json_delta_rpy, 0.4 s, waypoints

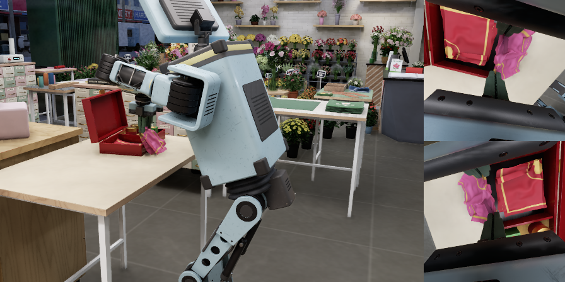R 459 -219 109, 6 14 -99, 98 19 9, 2. L 439 -130 111, 9 -4 -99, -98 -19 -9, 2. Base. Camera -511 1417 525, 36 -90 -25, -93 -37 2

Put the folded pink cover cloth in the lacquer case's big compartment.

{"right": {"position": {"x": 85.3, "y": 17.1, "z": -31.3}, "rotation": {"roll": 1.8, "pitch": -8.5, "yaw": -0.1}, "grip": 0.00}, "left": {"position": {"x": 85.0, "y": 15.7, "z": -32.1}, "rotation": {"roll": 1.7, "pitch": -8.7, "yaw": -0.1}, "grip": 0.00}, "base": {"forward": 0.0, "left": -0.1, "turn_left": 0.0}}
